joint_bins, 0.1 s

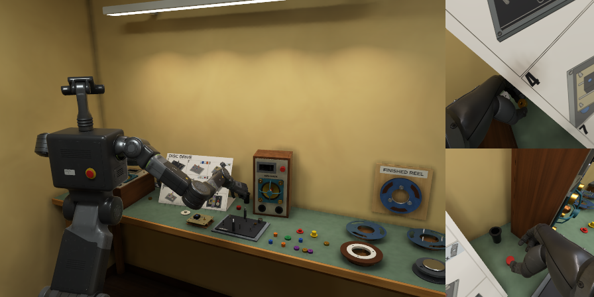R joints -19 55 16 96 25 -51 90, 409 -605 88, 48 15 -86, 30 -95 1, 26, tips 15 19 124, 15 75 125, 7 44 74, -10 40 66, -21 39 59. L joints 64 0 -84 56 38 -52 48, 576 -88 50, 0 0 -100, -94 34 0, 15, tips 15 -32 124, 24 -63 125, 6 -62 125, -10 -42 57, -22 -42 51. Torso joints 369. Base. Camera -1314 -908 836, 94 21 -26, 21 -98 -2

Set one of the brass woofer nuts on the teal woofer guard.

128 128 128 128 128 128 128 68 128 128 128 128 128 128 128 128 128 128 128 128 128 128 128 135 131 126 135 134 122 130 2 128 128 128 128 128 128 128 128 128 128 128 128 128 128 128 128 128 128 128
